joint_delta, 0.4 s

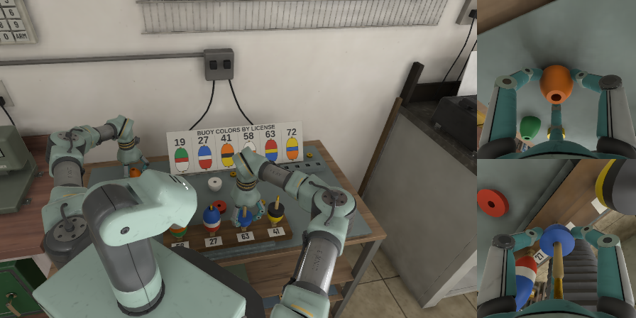R joints 92 -1 -98 80 -118 99 -7, 484 92 111, 0 0 -100, -54 -84 0, 50, tips 0 -32 146, 29 17 146, -29 17 146. L joints 90 65 -114 55 -99 83 -70, 472 625 33, -1 0 -100, 84 -55 0, 47, tips 0 31 145, 27 -16 146, -27 -16 146. Torso joints 289. Base. Camera -85 -223 890, 66 40 -63, 54 -84 3

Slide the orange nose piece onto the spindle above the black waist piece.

R506502516501494525460513t500490500i508505500m492505500 L601518490682413572642485t500479492i472516485m528517485 T503 B500500500
